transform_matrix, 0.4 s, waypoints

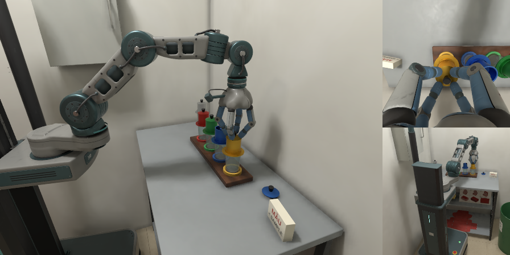R 701 -124 187, 0 0 -100, 59 81 0, 31, tips 0 -25 157, 24 0 157, 0 25 157, -24 0 157. Camera 453 -749 486, 14 91 -39, 99 -17 -3
matrix: -0.806 0.592 -0.002 0.701 0.592 0.806 0.004 -0.124 0.004 0.002 -1.000 0.187; gripper: 0.031; thumb: 0.000 -0.025 0.157; index: 0.024 0.000 0.157; middle: 0.000 0.025 0.157; ring: -0.024 0.000 0.157

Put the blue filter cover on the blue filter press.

matrix: -0.781 0.623 0.046 0.710 0.624 0.782 0.000 -0.137 -0.037 0.029 -0.999 0.219; gripper: 0.030; thumb: 0.000 -0.024 0.158; index: 0.024 0.000 0.158; middle: 0.000 0.024 0.157; ring: -0.025 0.000 0.157
